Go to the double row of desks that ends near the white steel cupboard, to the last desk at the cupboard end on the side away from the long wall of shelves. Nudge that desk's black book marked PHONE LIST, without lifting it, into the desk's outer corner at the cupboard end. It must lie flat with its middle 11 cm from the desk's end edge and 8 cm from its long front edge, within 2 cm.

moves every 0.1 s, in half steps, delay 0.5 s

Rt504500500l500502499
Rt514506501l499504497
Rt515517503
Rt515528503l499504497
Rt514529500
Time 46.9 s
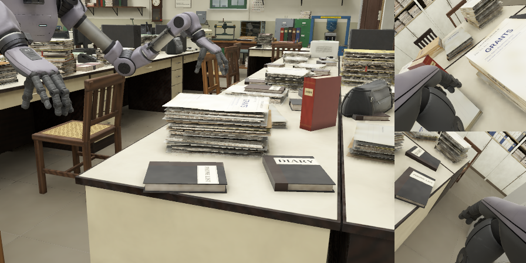C516 R414553466500600500594500467096t515488623i526605624m505606625r484606622l460602603e317541470 L514553644500600500406500533096t515512623i526395624m505394625r484394622l460398603e424548664

Rt512531495
Rt510531492
Rt507530488
Rt504528485
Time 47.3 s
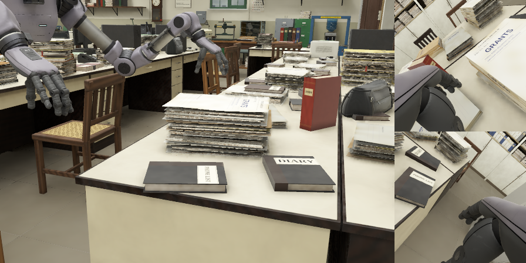C516 R414553466500600500594500467081t533510626i526605624m505606625r484606622l460604602e317541470 L514553644500600500406500533096t515512623i526395624m505394625r484394622l460398603e424548664

Rt501526483
Rt498524480
Rt496520480
Rt496515483
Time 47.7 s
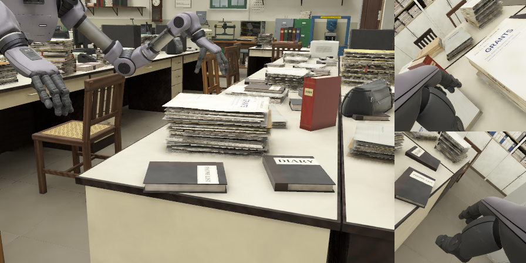C516 R414553466500600500594500467042t547548616i526605624m505606625r484606622l460604602e317541470 L514553644500600500406500533096t515512623i526395624m505394625r484394622l460398603e424548664

Rt498508489
Rt500504494l499504497 B500500504
Rt502502496 B500500516
B500500531
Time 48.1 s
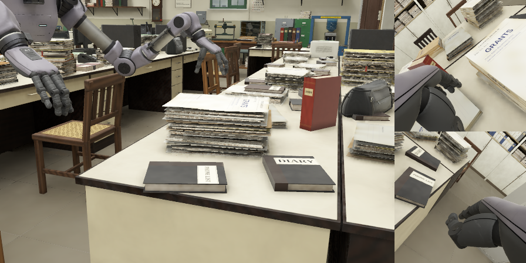C516 R414553466500600500594500467015t546575595i526605624m505606625r484606622l460604602e317541470 L514553644500600500406500533096t515512623i526395624m505394625r484394622l460398603e424548664

Rt502501498 B500500546
Rt502501498 B500500558
Rt502501498l499504497 B500500566
Rt502501498 B500500571
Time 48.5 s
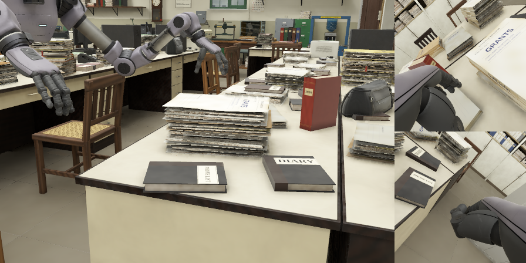C516 R416553467500600500595500469007t545584583i526605624m505606625r484606622l460605601e319541470 L513553647500600500405500531096t515512623i526395624m505394625r484394622l460398603e423548666

Rt502501498 B500500571
Rt502501498l499504497 B500500567
Rt502501497 B500500563
B500500554
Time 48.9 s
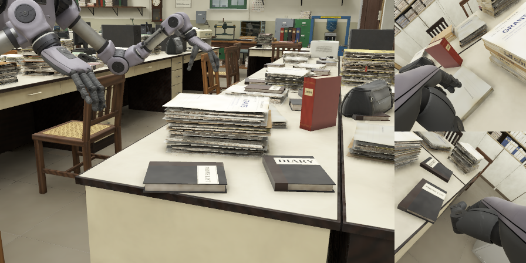C516 R439553484500600500599500488006t548585580i526605624m505606625r484606622l459606600e340541468 L499553679500600500401500512096t515512623i526395624m505394625r484394622l460398603e410548679

Rt502501497l499504497 B500500541
Rt502501497 B500500524
Rt502501497l499503497
Rt501501497l499503497
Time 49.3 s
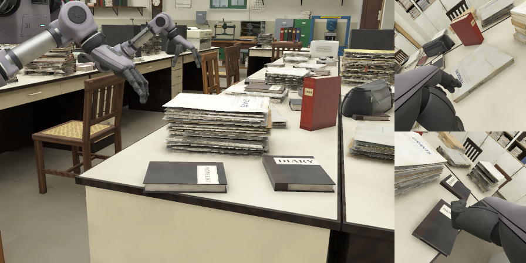C516 R456553503500600500600500505004t550586578i526605624m505606625r484606622l459608599e365541471 L482553706500600500400500495096t515512623i526395624m505394625r484394622l460398603e391548691

Rt501501498l499503497
hold
hold
R516514492501502497500l499503497
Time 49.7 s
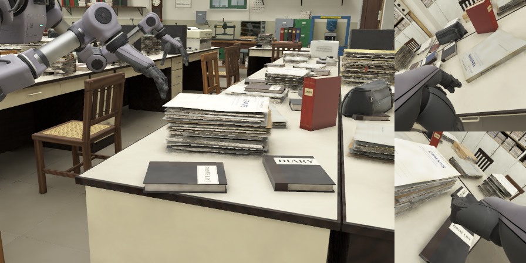C516 R463553514500600500599500514003t553588574i526605624m505606625r484606622l458612596e375541474 L472553718500600500401500487096t515512623i526395624m505394625r484394622l460398603e382548695

R536532483501504497500
R554550479502506495500l499503497
R567560473501508493500
R573566468501510493500
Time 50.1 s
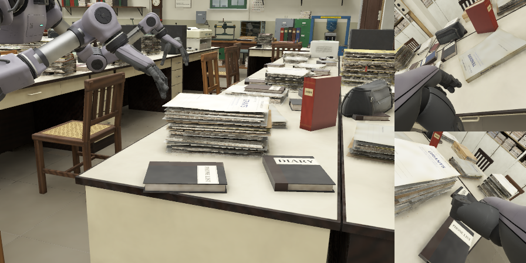C516 R463553513500600500599500513002t554589572i526605624m505606625r484606622l458612596e374541473 L472553717500600500401500487096t515512623i526395624m505394625r484394622l460398603e383548695

R573566468501510493500l499503497
R574566470500508491500
R574564470500508491500l499503497
R573566468502510490500l499503497
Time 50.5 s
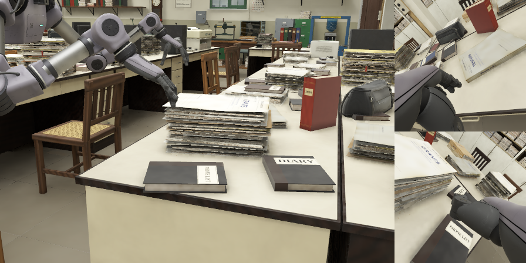C516 R474562509503600502600497509002t554589572i526605624m505606625r484606622l458613595e378551485 L472553717500600500401500487096t515512623i526395624m505394625r484394622l460398603e383548695

R575566467502510490500l499503497
R573566468500510491500l499503497
R573566468500510491500l499503497
R563556473500508491500l499503497
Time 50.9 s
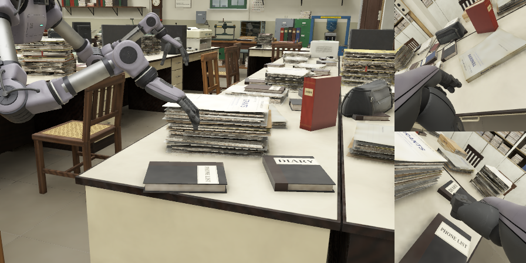C516 R490576503508600503600492503002t554589572i526605624m505606625r484606622l458614595e385557497 L472553717500600500401500487096t515512623i526395624m505394625r484394622l460398603e383548695

R552544478499506494500l499503497
R536532483500504496500l499503497
R525522488500504496500
R515512493
